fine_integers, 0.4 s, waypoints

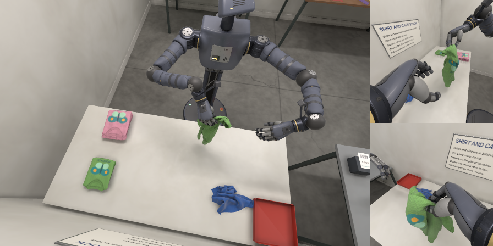R 596 3 493, -2 53 -85, 99 12 5, 2, tips 15 37 126, 21 54 126, 4 54 127, -13 47 122, -28 49 109. L 597 247 491, -31 -51 -80, -69 70 -18, 57, tips 15 -11 124, 21 -83 125, 4 -83 125, -12 -83 122, -28 -86 110. Base. Camera 1002 -98 1298, -41 -6 -91, -16 99 1
59643,271,49297,-17840,-20344,-5604,217,1471,3663,12565,2104,5405,12640,418,5355,12705,-1288,4743,12205,-2756,4862,10935,59720,24708,49096,9118,-24173,5281,5722,1507,-1064,12405,2106,-8305,12514,356,-8267,12519,-1248,-8341,12159,-2790,-8586,10952,0,0,0

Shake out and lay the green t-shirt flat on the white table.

59783,-1652,50215,-19378,-21141,-4331,0,1641,5711,11867,2070,4280,12213,420,4639,12358,-1284,4755,12197,-2770,4936,10931,59695,24783,45815,10819,-22290,6344,6045,1510,-888,12404,2104,-8423,12514,356,-8483,12518,-1247,-8526,12159,-2792,-8747,10952,1,0,0
